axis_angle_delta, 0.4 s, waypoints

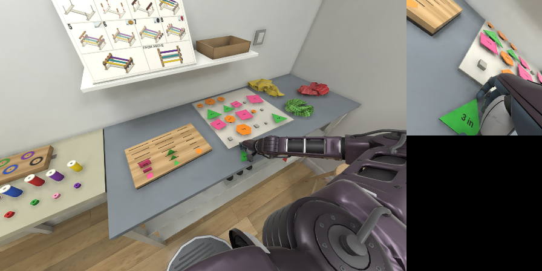R 369 -404 7, 0 1 -100, 99 -16 -1, 38, tips 13 4 96, 12 74 97, 5 36 62, -8 33 55, -18 32 50. Base. Head -28 47. Camera 120 -41 564, 60 -32 -73, -47 -88 0

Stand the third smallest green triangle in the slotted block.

position: 0.0 0.0 -0.3; rotation: 0.79 0.37 -0.49 0.1; gripper: 3.8; thumb: 0.0 0.0 0.0; index: 0.0 0.1 0.0; middle: 0.0 0.0 0.0; ring: 0.0 0.0 0.0; little: 0.0 0.0 0.0
base: 0.0 0.0 0.0
head: -0.1 0.0
